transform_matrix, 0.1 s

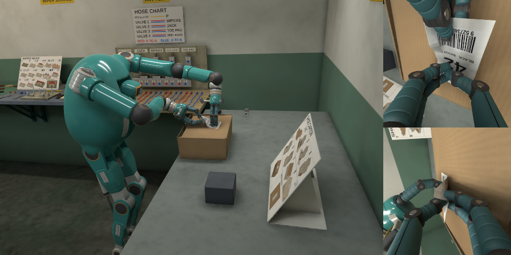R 510 10 145, 90 4 -43, -43 -1 -90, 0, tips 0 -7 145, 12 2 144, -12 5 147. L 585 9 130, 0 -42 -91, -3 91 -42, 0, tips 0 3 143, 12 -2 146, -12 -2 146. Base. Camera 847 -1531 735, -23 90 -37, 97 22 -6
right matrix: 0.041 -0.432 0.901 0.510 -0.999 -0.011 0.040 0.010 -0.007 -0.902 -0.432 0.145; gripper: 0.000; thumb: 0.000 -0.007 0.145; index: 0.012 0.002 0.144; middle: -0.012 0.005 0.147
left matrix: -1.000 -0.028 0.003 0.585 -0.026 0.907 -0.419 0.009 0.009 -0.419 -0.908 0.130; gripper: 0.000; thumb: 0.000 0.003 0.143; index: 0.012 -0.002 0.146; middle: -0.012 -0.002 0.146
base: 0.000 0.000 0.000

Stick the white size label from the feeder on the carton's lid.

right matrix: 0.041 -0.431 0.901 0.509 -0.999 -0.010 0.040 0.010 -0.008 -0.902 -0.431 0.146; thumb: 0.000 -0.009 0.145; index: 0.012 0.004 0.144; middle: -0.012 0.007 0.147
left matrix: -1.000 -0.030 0.001 0.585 -0.027 0.908 -0.417 0.010 0.012 -0.417 -0.909 0.127; thumb: 0.000 -0.002 0.140; index: 0.012 0.005 0.142; middle: -0.012 0.004 0.143
